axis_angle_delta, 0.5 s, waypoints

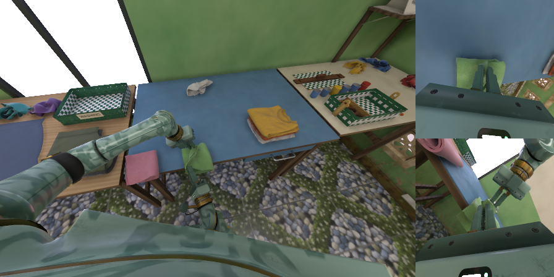R 357 122 812, 83 56 6, 10 -26 96, 4. L 469 138 821, 18 -37 -91, 31 -86 41, 8. Base. Head 9 54. Camera 136 11 1370, 58 9 -81, 15 -99 0

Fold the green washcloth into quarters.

right position: -0.2 0.3 -0.9; rotation: -0.97 -0.24 0.01 3.1; gripper: 0.0
left position: -0.1 0.3 -0.5; rotation: -0.86 -0.44 0.26 0.4; gripper: 0.7
base: 0.0 0.0 0.0
